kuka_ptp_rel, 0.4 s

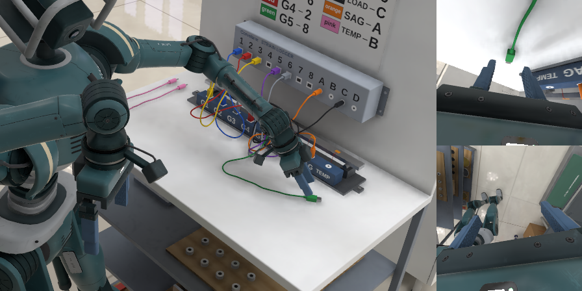R joints 7 123 20 109 -49 102 -153, 311 -366 412, 0 0 -100, 0 -100 0, 110. L joints 67 55 -84 88 52 -51 48, 596 331 49, 56 2 -83, -5 100 0, 49. Torso joints 485. Base. Camera 611 -1077 1090, -16 81 -56, 97 25 8

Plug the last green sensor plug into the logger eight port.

R: PTP_REL {A1 0.13, A2 -0.14, A3 -0.10, A4 0.21, A5 -0.09, A6 -0.05, A7 0.10}
L: PTP_REL {A1 -1.26, A2 -2.10, A3 -1.71, A4 -3.58, A5 -1.49, A6 2.95, A7 1.39}
L: GRIP(25.6)
SET_torso({t1 1.0})
